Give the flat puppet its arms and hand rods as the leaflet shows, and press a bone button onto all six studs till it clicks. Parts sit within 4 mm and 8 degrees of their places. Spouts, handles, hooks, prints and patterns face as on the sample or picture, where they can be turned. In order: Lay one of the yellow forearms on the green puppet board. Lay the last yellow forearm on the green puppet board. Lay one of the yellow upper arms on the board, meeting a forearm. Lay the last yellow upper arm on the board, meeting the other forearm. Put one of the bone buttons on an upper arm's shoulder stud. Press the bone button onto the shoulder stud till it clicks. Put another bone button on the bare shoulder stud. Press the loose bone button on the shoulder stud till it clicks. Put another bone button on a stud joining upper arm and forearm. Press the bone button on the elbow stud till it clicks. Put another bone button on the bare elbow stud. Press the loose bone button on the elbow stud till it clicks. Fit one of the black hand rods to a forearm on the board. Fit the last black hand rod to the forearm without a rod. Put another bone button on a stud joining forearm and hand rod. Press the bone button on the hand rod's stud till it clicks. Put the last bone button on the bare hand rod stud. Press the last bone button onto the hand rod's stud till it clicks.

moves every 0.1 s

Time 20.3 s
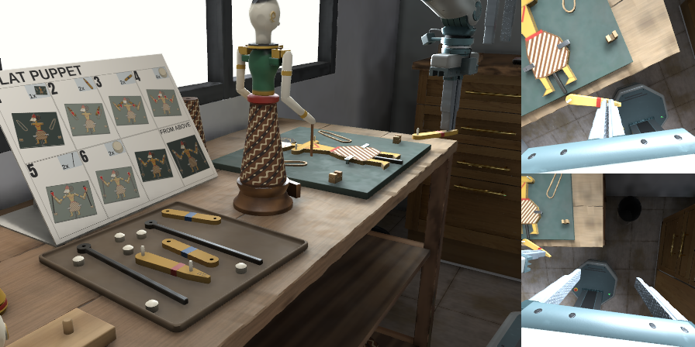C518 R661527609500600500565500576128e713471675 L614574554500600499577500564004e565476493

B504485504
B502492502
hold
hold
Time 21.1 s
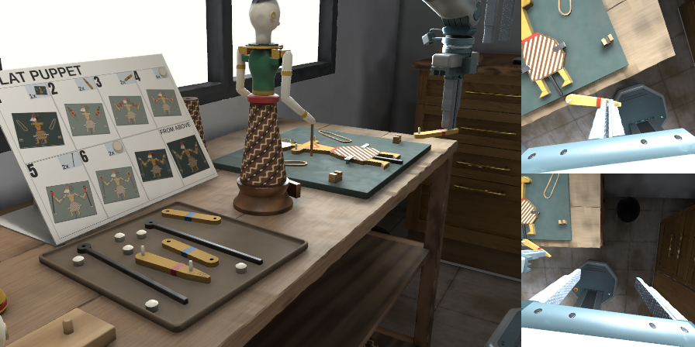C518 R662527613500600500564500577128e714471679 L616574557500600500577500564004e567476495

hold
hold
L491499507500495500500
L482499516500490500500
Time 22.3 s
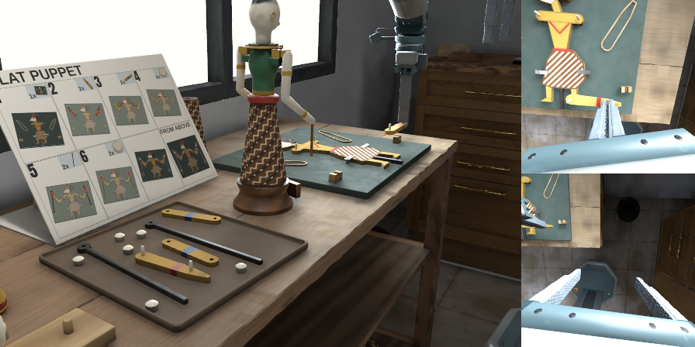C518 R662527613500600500564500577128e714471679 L594574576501600500534500594004e567477501

L467500529501475501500
L467500529501476501500
L466500529501476501500
L466500529500476500500
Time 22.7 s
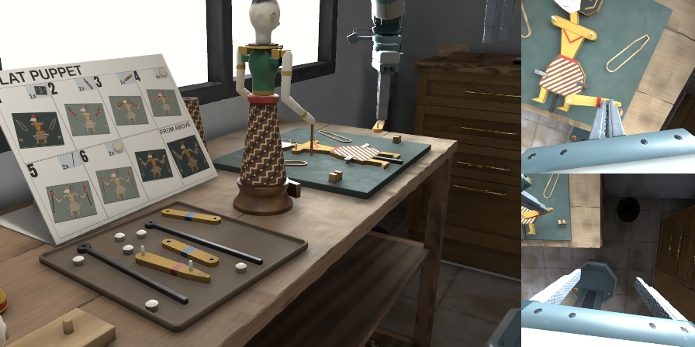C518 R662527613500600500564500577128e714471679 L580575587501600500502500600004e568479507

L466501529500475501500e504505525
L467501529500475501500e505505527
L467501529501475501500e505507528
L467501529501475501500e506508528
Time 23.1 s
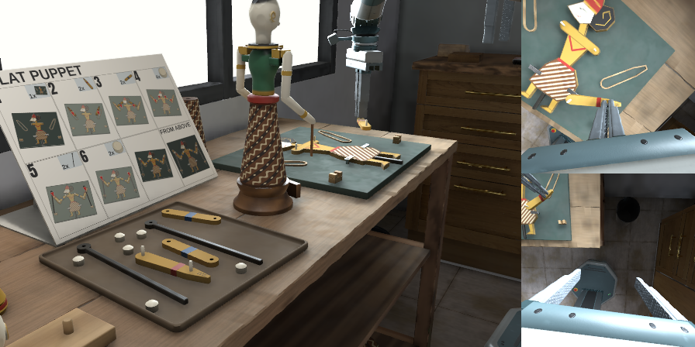C518 R662527613500600500564500577128e714471679 L569576597501600500473501596004e569481515

L466502529501476501500
L466503529501476501500
L466504529501475501500
L468506528500476501500
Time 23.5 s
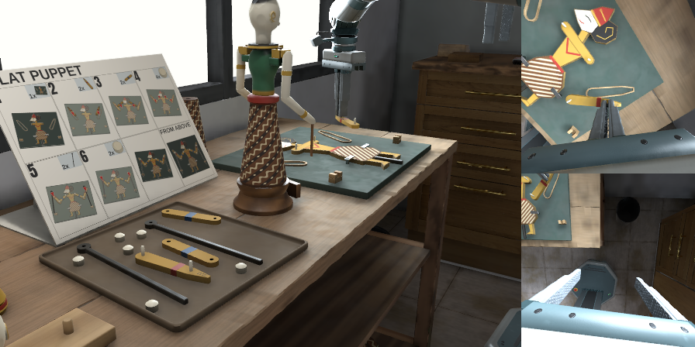C518 R662527613500600500564500577128e714471679 L557577607501600500447500585004e571485525

L472509524500480501500
L478510519500485501500
L487510511501491501500
L494508505
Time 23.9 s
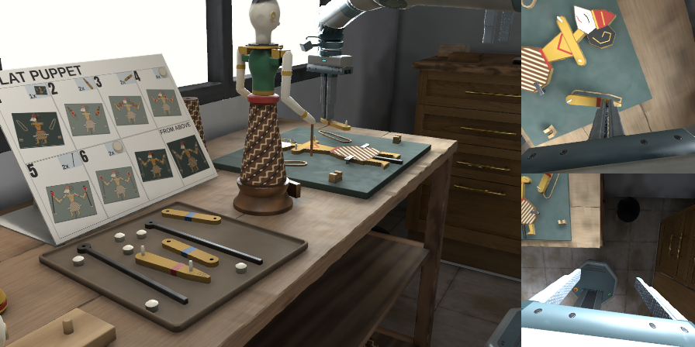C518 R662527613500600500564500577128e714471679 L550581613500600500433500575004e574490534

L498506501
L500504499
L501503499500500500500e502503506
L501502499
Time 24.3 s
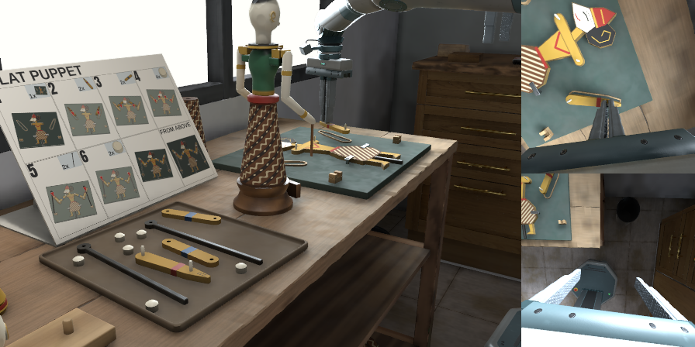C518 R662527613500600500564500577128e714471679 L550582614500600500433500574004e574492534

hold
hold
hold
L501499499
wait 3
L502505499
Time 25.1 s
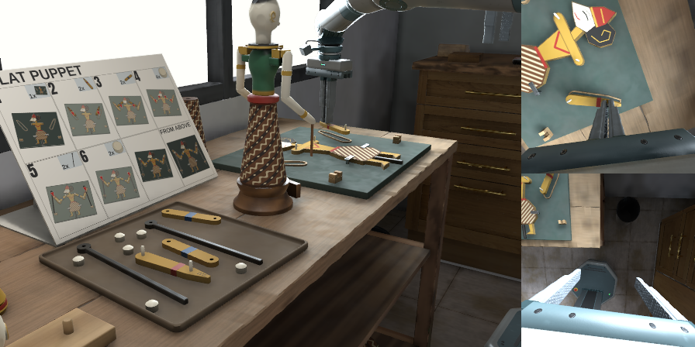C518 R662527613500600500564500577128e714471679 L550583614500600500433500574004e574491535

L503510499
L503512499500501500500
L502510499
L501508499
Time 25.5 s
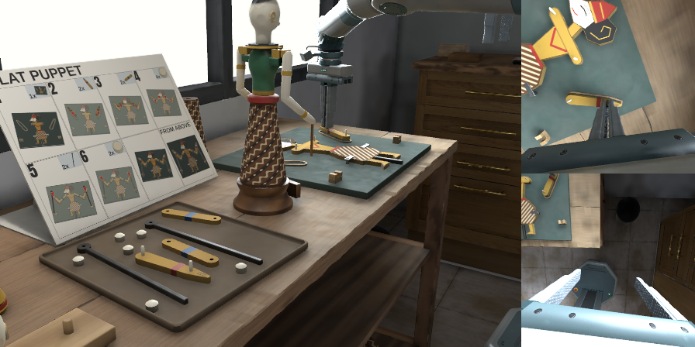C518 R662527613500600500564500577128e714471679 L550587614500600500433500575004e574493535

L501506499
L501504500
L501502500
hold
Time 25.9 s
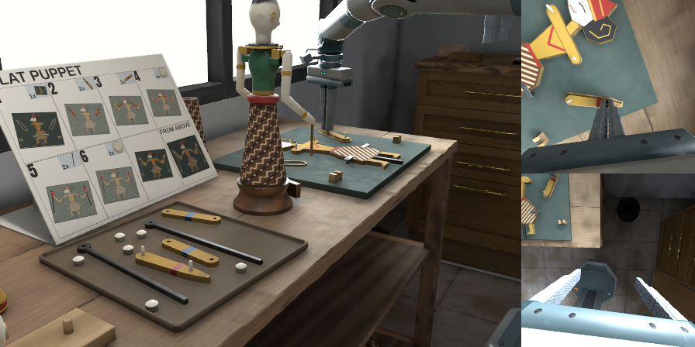C518 R662527613500600500564500577128e714471679 L550589614500600500434500575004e575495536

L501500499
hold
hold
L501500499500500500513
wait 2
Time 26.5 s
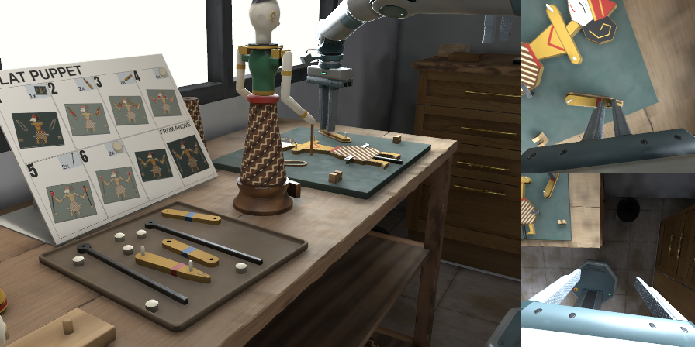C518 R662527613500600500564500577128e714471679 L550589614500600500434500575017e575495536

hold
L500494499
L500487499
L502476494
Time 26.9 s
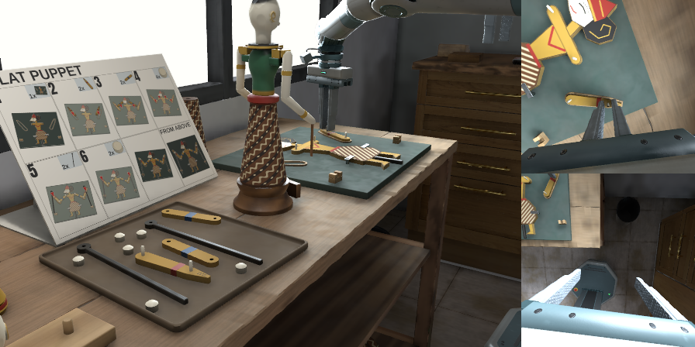C518 R662527613500600500564500577128e714471679 L550588614500600500434500575017e575494535

L504466486e496476485
L507464471
L510470455
L512480443
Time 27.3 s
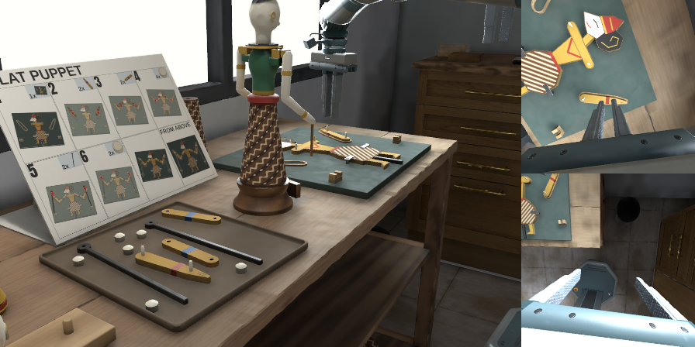C518 R662527613500600500564500577128e714471679 L551578608500600500433499575017e572485526

L514489436
L515495434e488489439
L515498433e491491438
L515499433e494493439
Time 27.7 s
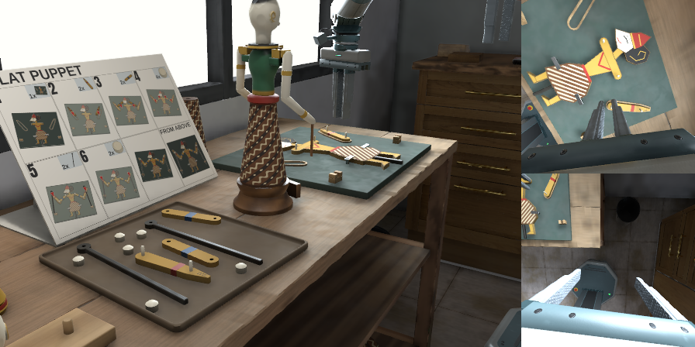C518 R662527613500600500564500577128e714471679 L556574587499600501434499575017e567479504

L516500433e497496438
L516500433e500498438
L515500433e503500438
L515499434
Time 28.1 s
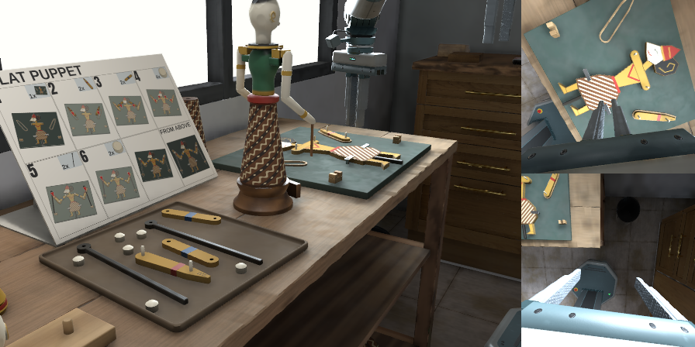C518 R662527613500600500564500577128e714471679 L561574565499600501434499575017e567478481

L515499434
L516500434e511518433
L515499434e515521432
L515500434
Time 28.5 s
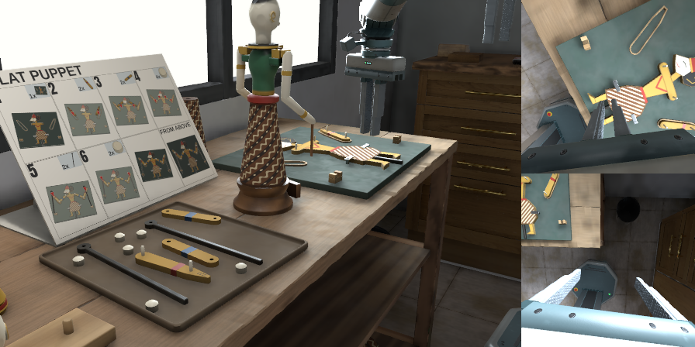C518 R662527613500600500564500577128e714471679 L566575540500600501434499575017e571482458

L515499434
L516499434
L515499434
L515499435
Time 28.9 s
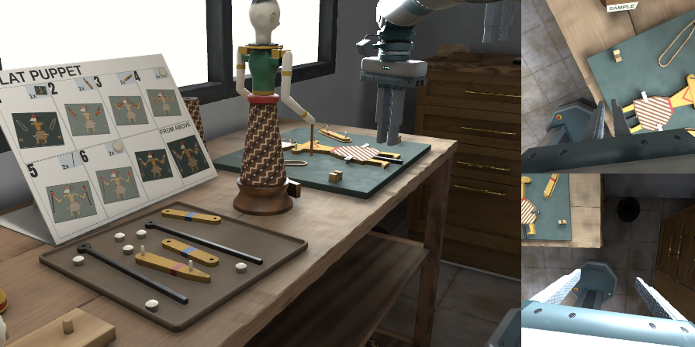C518 R662527613500600500564500577128e714472679 L571574518500600501434499575017e581490434

L515499435
L515499439
L513499445
L510500459
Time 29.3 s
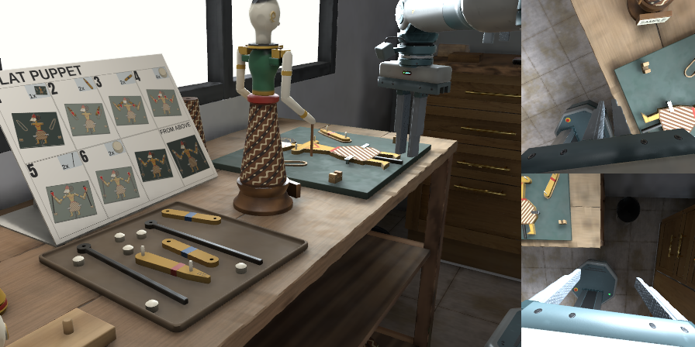C518 R662527613500600500564500577128e714472679 L575574497500600501434499575017e596500414

L506500477
L504499491
hold
hold
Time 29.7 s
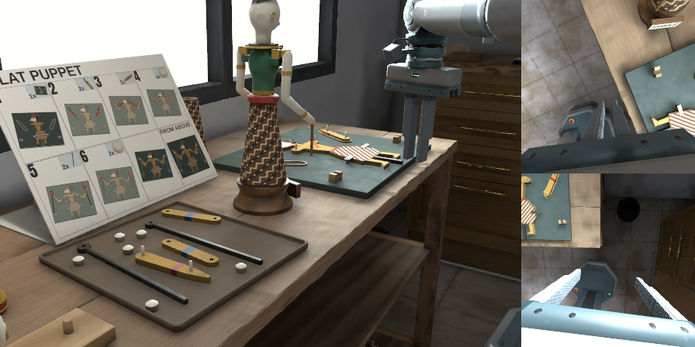C518 R662527613500600500564500577128e714472679 L577575491500600501434500575017e601503409

L501499500
hold
B500505500
B499514500
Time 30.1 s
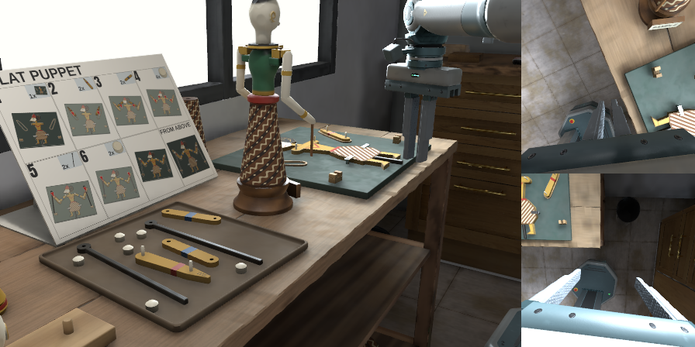C518 R662527613500600500564500577128e713472679 L577575491500600500434500575017e601503409

B499524499
B499534499
B498542500
B498549500
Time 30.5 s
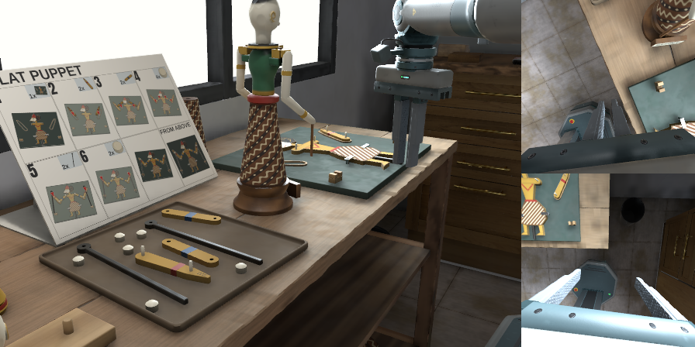C518 R654527602500600500564500577128e705472668 L568574480500600500434500575017e592503398

B498555499
B497560499
B497564499
B497566499
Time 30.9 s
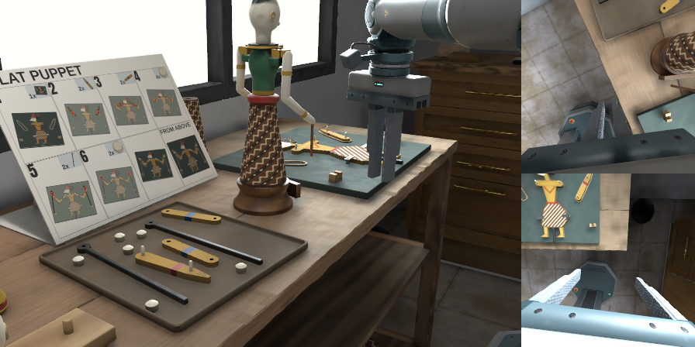C518 R638527581500600500565500576128e689472647 L552575459500600500434500575017e576503378

B497567499
B497566500
B498564500
B498560499
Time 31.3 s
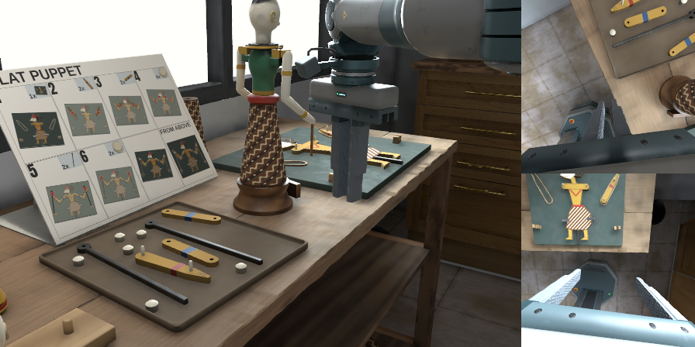C518 R620527558500600500565500576128e672472624 L534575436500600500434500575017e558503355

B498555499
B497548500
B498541500
B499533499
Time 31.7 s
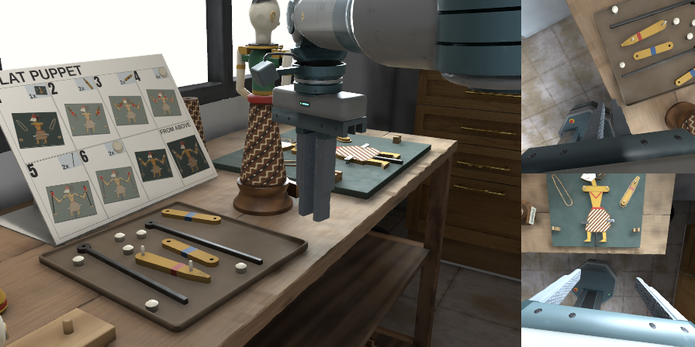C518 R606527541500600500565500576128e659472607 L520575419500600500434500575017e544503338

B499523499
B499513500
hold
hold
